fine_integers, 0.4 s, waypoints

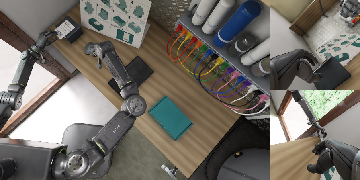R 597 -128 140, 17 2 -99, 23 97 6, 36, tips 12 15 104, 20 63 105, 5 64 105, -8 34 56, -18 33 50. L 718 137 74, 71 -54 -45, -36 27 -89, 30, tips 13 -18 104, 20 -60 105, 5 -61 105, -8 -34 56, -18 -32 50. Base. Camera 216 -403 1059, 22 2 -98, 11 -99 0
59653,-12830,13990,3526,29566,552,3582,1250,1528,10427,1982,6336,10523,532,6404,10491,-820,3397,5588,-1799,3283,5046,71767,13722,7401,-10335,20998,-12926,2963,1275,-1832,10431,1962,-6040,10536,531,-6070,10514,-825,-3398,5573,-1793,-3243,5010,0,0,0

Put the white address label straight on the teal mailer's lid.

59634,-12816,14005,3523,29563,548,3589,1258,1511,10428,1975,6324,10536,529,6388,10536,-825,3406,5525,-1785,3282,5049,72820,12840,7471,-10346,21021,-12891,2971,1280,-1789,10461,1960,-6059,10583,528,-6044,10519,-828,-3402,5580,-1780,-3302,4991,-8,-12,-1
